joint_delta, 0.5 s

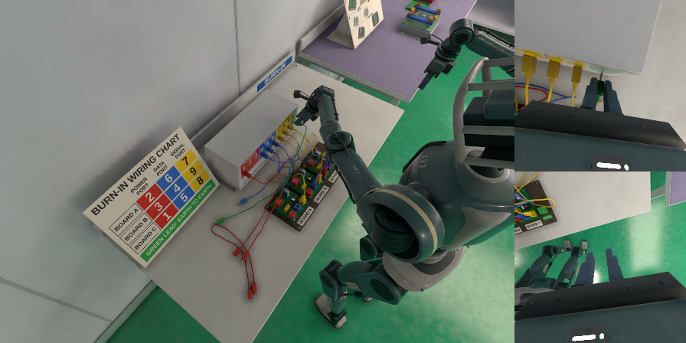R joints 114 79 -92 114 102 -103 21, 374 -368 340, 9 2 -100, 28 -96 1, 22. L joints 74 -19 -75 19 45 -71 62, 648 -28 106, 38 15 -91, 32 -95 -2, 13. Torso joints 462. Base. Camera -2 655 1055, 46 -33 -82, -57 -82 1

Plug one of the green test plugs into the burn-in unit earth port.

R498495498494499501499500 L512454507384502561454487 B500500500
